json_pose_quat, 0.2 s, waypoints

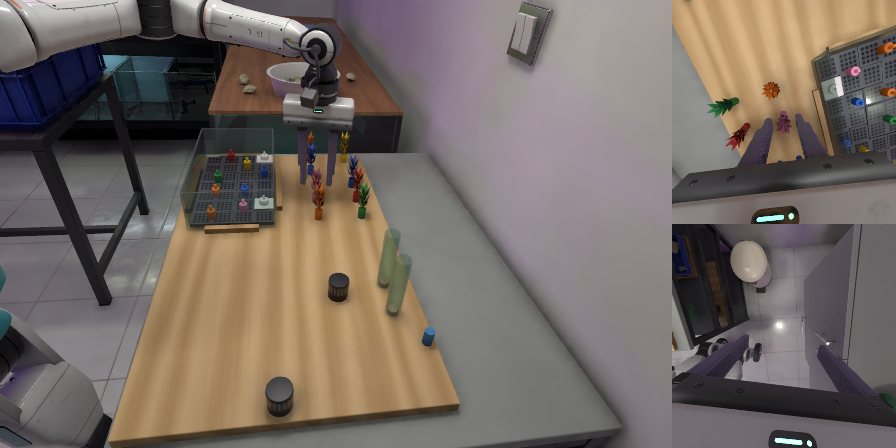R 460 -420 233, 0 0 -100, 0 -100 0, 128. L 470 504 78, 0 0 -100, -100 -4 0, 42. Base. Camera 542 -206 486, -3 81 -59, 100 8 6
{"right": {"position": [0.460, -0.420, 0.233], "rotation": [0.000, -1.000, 0.000, 0.000], "gripper": 0.128}, "left": {"position": [0.470, 0.504, 0.078], "rotation": [0.002, 0.722, -0.692, 0.000], "gripper": 0.042}, "base": [0.000, 0.000, 0.000]}

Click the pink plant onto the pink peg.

{"left": {"position": [0.470, 0.504, 0.068], "rotation": [0.002, 0.722, -0.692, 0.001], "gripper": 0.002}}
